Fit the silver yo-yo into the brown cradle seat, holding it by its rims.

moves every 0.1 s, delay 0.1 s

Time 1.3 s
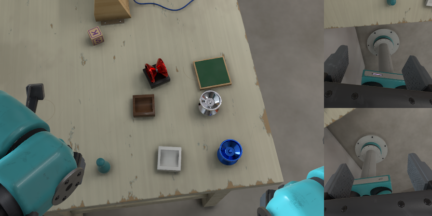C568 R551645262500600500599500488094 L452648280500600500599500487094

hold
L507502505500498498500
L517506512499494494500
L530512521498490490500
L541516529497486486500
L549520535496482483500
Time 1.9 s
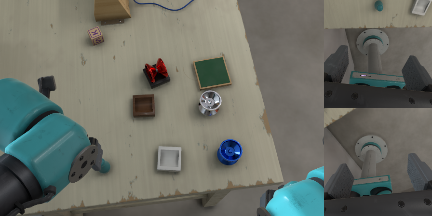C568 R551645262500600500599500488094 L462652287511599498599489498094

L549520535495480482500
L548520534495479482500
L545519532494479483500
L543520532494479483500
L540520530494479483500
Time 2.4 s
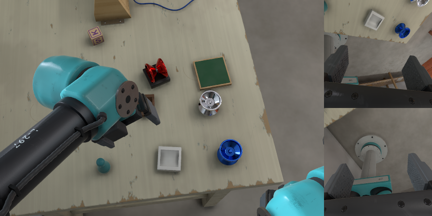C568 R551645262500600500599500488094 L488663306543590499584460537094

L537518527493479484500
L535518526493478484500
L533519525492478484500
L529518523492478485500
L527519522491478485500
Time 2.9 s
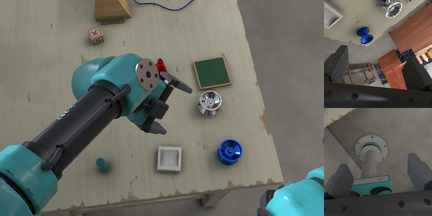C568 R551645262500600500599500488094 L508673320566574510547449572094

L524518520491478485500
L522519519490478486500
L520518517490478486500
L517518515490478486500
L515518514489478486500
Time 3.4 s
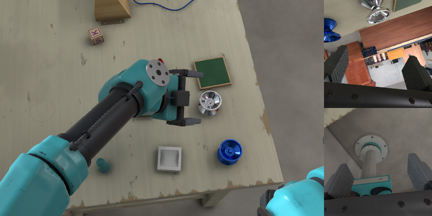C568 R551645262500600500599500488094 L520683331576559527500458591094

L513519513488478486500
L511519511488479487500
L509518509488479487500
L507518508488479487500
L504517506489482489500
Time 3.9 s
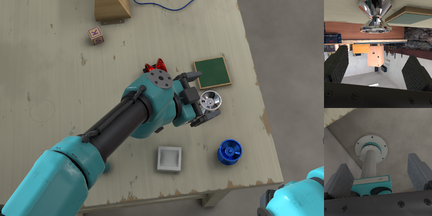C568 R551645262500600500599500488094 L527694337575548547454485588094

L502512504492487492500
L501507502495492495500
L500503500
L500500500500499500500
L500500500
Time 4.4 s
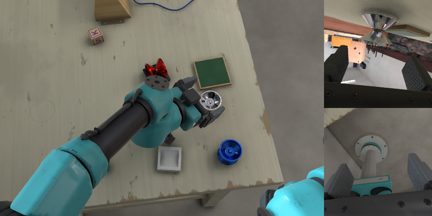C568 R551645262500600500599500488094 L528698338571545554439500579094

hold
L500500500500500500488
L503502500
L507506500500500500480
L509511501
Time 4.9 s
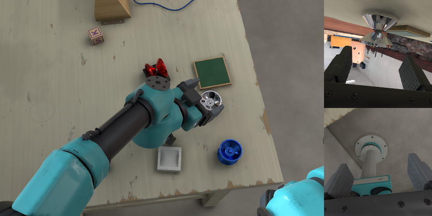C568 R551645262500600500599500488094 L529699338570546555439500579078

L508515502
L506519502
L504520502
L502517501
L501512500
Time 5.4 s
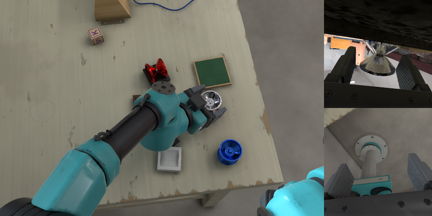C568 R551645262500600500599500488094 L532708339570546555439500579071

L500507500
hold
hold
L500500500500501500474
hold
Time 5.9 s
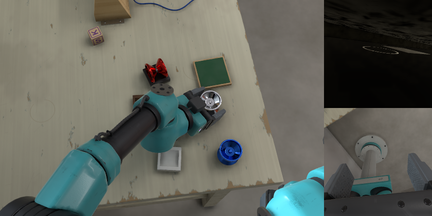C568 R551645262500600500599500488094 L532711339570545555439500579071

hold
hold
hold
hold
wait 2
L499489500502501501500
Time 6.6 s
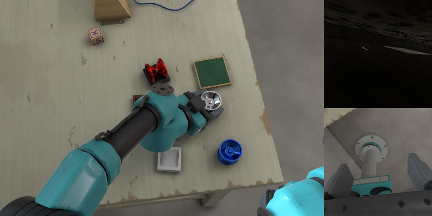C568 R551645262500600500599500488094 L532711339571546554439500579055

L498478500504503503500
L496476500510510508500
L494480499517516512500
L492482499521519514500
L491484499521519515500
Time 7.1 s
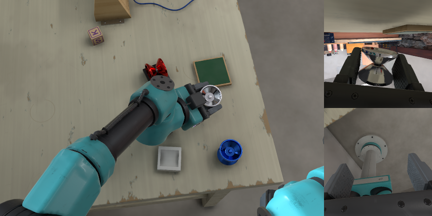C568 R551645262500600500599500488094 L530701339574545550456476586055

L489485500521519515500
L488486499520519514500
L487488499520519513500
L486489499520520514500
L484491500521520514500
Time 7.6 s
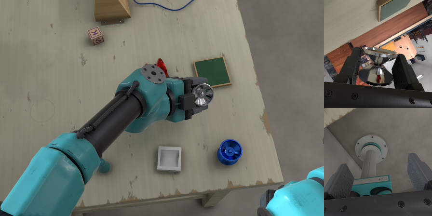C568 R551645262500600500599500488094 L524693339578548541500436576055

L483491500521520513500
L482493499520520513500
L482494499520520514500
L481496500520520513500
L481497500520521513500
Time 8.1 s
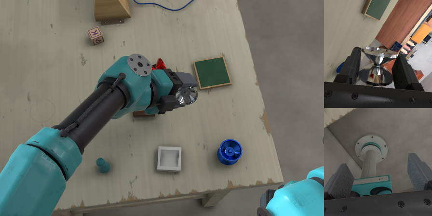C568 R551645262500600500599500488094 L514689338578554530542418538055

L481498500520522513500
L481500499519522513500
L480502499519521512500
L481502500519522512500
L481503500518523512500
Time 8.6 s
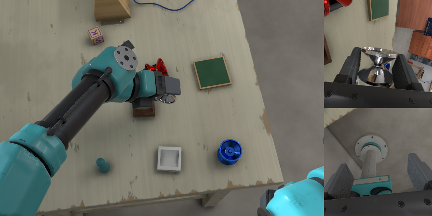C568 R551645262500600500599500488094 L503689338575563520566427484055

L482505499518523512500
L483507499517523512500
L484507500517524512500
L485508500516524512500
L486510500516524512500
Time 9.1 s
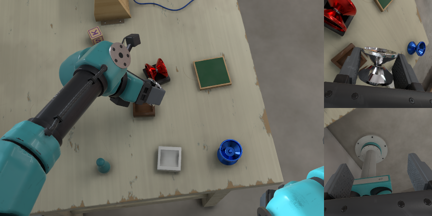C568 R551645262500600500599500488094 L493692338566574511560457433055

L487511500515525512500
L488512500515526512500
L491513499514526511500
L493514499512525511500
L496512500510521510500
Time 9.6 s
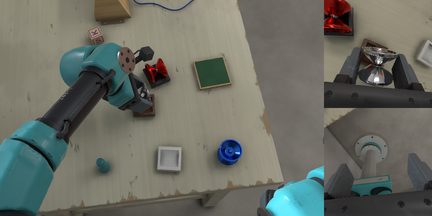C568 R551645262500600500599500488094 L487699337552585505524490403055

L498508500507514507500
L499505500503508503500
L500502500501502501500
hold
L500499500500500500500
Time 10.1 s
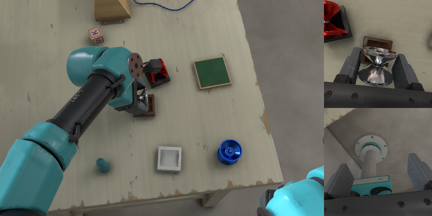C568 R551645262500600500599500488094 L486702337545589503506500400055

L500500500
hold
L502501500
L504502501
L505502501
L504503501
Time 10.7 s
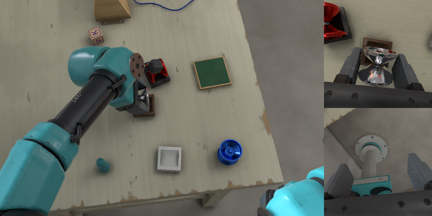C568 R551645262500600500599500488094 L487703338545589503506500400055

L503503501
L502504500
L501505500500501500500
L501506500
L500505500
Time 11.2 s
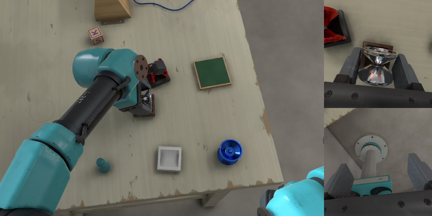C568 R551645262500600500599500488094 L488705338545589503506500400055

L500505500
L500506500
L500505500
L500504500
L500503500
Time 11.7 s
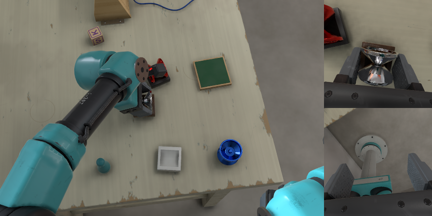C568 R551645262500600500599500488094 L488708338545589503505500400055

L500503500
L500500500
hold
hold
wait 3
L500500500500500500516
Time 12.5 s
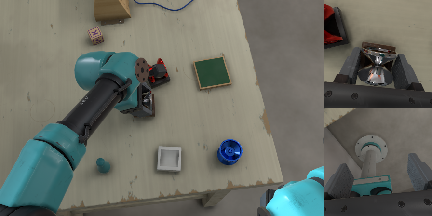C568 R551645262500600500599500488094 L489708338545589503505500400055

hold
hold
hold
L500499500
L499492500
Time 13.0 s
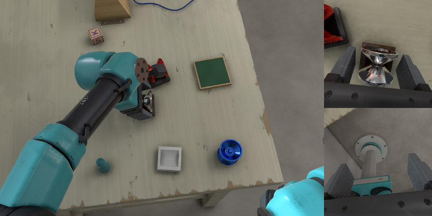C568 R551645262500600500599500488094 L489708338545589503505500400071

L497483500
L491470499499500506500
L484461499499500515500
L478456499499500520500
L473458499498499521522
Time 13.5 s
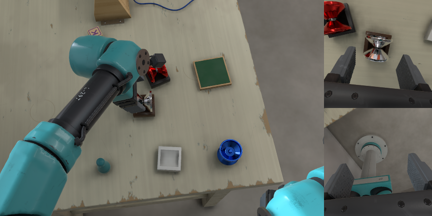C568 R551645262500600500599500488094 L483693338532595502505500400071

L474464499499500518500
L478473499499500514500
L486485499499500508500
L495494499500500503500
L499500500500500501500
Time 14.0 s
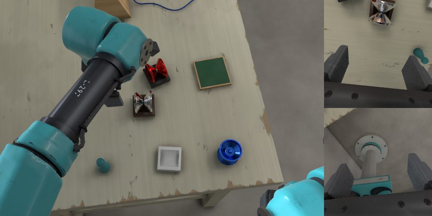C568 R551645262500600500599500488094 L472679337508600500506500400093

hold
hold
hold
hold
hold
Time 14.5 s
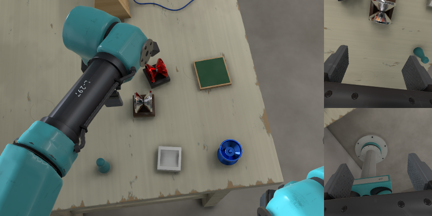C568 R551645262500600500599500488094 L472679337508600500506500400093

hold
hold
hold
hold
hold
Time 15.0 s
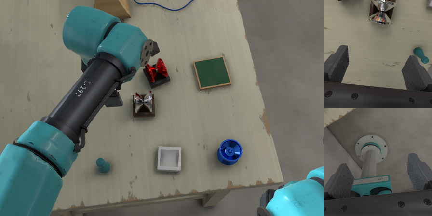C568 R551645262500600500599500488094 L472679337508600500506500400093

done
